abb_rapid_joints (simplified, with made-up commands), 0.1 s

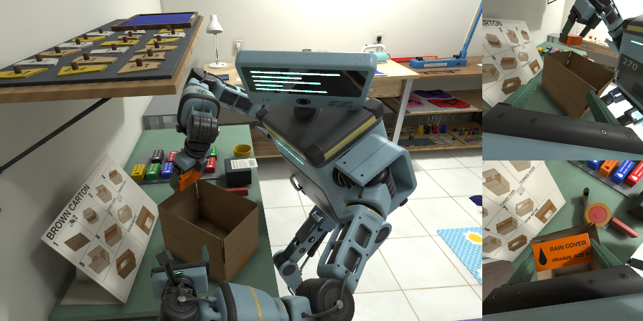R joints 148 11 -101 95 -79 103 138, 490 -72 268, 22 -39 -89, -86 -50 0, 94. L joints 88 33 -35 64 -53 97 -73, 573 188 223, -25 -94 -24, -97 25 -1, 95. Torso joints 388. Base. Camera 631 742 802, -32 -80 -51, -92 39 -4
T_ROB_R: MoveAbsJ [147.7,11.0,-101.3,94.7,-79.1,103.3,137.9], v10, fine, tool0;
T_ROB_R: g_MoveTo 93.6;
T_ROB_L: MoveAbsJ [88.0,33.5,-34.7,64.5,-52.9,97.2,-73.1], v10, fine, tool0;
T_ROB_L: g_MoveTo 94.8;
Set_torso [387.6];
Set_base [0.0,0.0,0.0];

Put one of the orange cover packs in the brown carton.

T_ROB_R: MoveAbsJ [146.7,11.1,-101.9,95.6,-80.0,102.4,138.6], v40, fine, tool0;
T_ROB_R: g_MoveTo 90.7;
Set_base [0.0,0.3,0.0];
